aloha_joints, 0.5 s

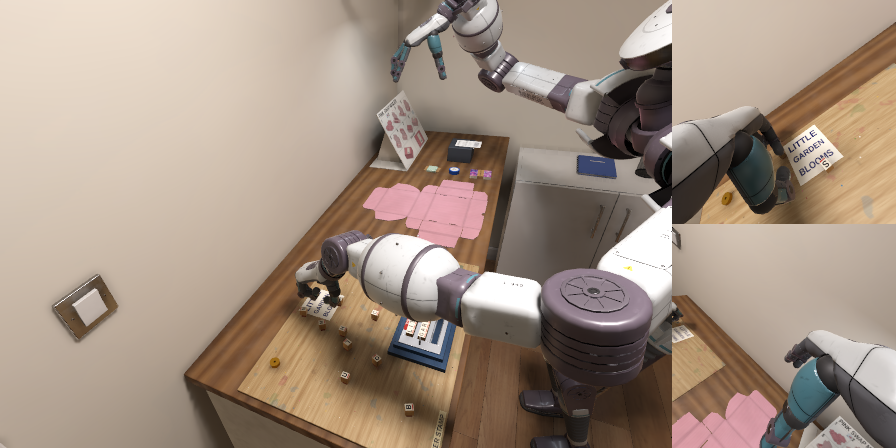R joints 115 60 -47 115 -101 107 -134, 619 -311 1375, 0 0 -100, 100 0 0, 119, tips 21 -14 152, 30 130 154, 6 130 155. L joints 108 49 -97 86 75 -46 24, 862 254 933, -4 -1 -100, -94 34 3, 10, tips 24 -37 133, 26 -80 135, 9 -55 92. Torso joints 474. Base. Camera 642 915 1644, 19 -81 -56, -98 -18 -8
[1.892, 0.852, -1.690, 1.493, 1.302, -0.795, 0.417, 0.09, 0.024, -0.037, 0.133, 0.026, -0.080, 0.135, 0.009, -0.055, 0.092, 2.002, 1.053, -0.817, 2.003, -1.769, 1.861, -2.336, 1.00, 0.021, -0.014, 0.152, 0.030, 0.130, 0.154, 0.006, 0.130, 0.155, 0.474, 0.000, 0.000, 0.000]

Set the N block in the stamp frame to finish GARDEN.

[1.785, 0.753, -1.581, 1.424, 0.924, -0.978, 0.976, 0.08, 0.024, -0.037, 0.133, 0.026, -0.080, 0.135, 0.009, -0.055, 0.092, 2.002, 1.053, -0.817, 2.005, -1.769, 1.862, -2.334, 1.00, 0.021, -0.014, 0.152, 0.030, 0.130, 0.154, 0.006, 0.130, 0.155, 0.475, 0.000, 0.000, 0.000]
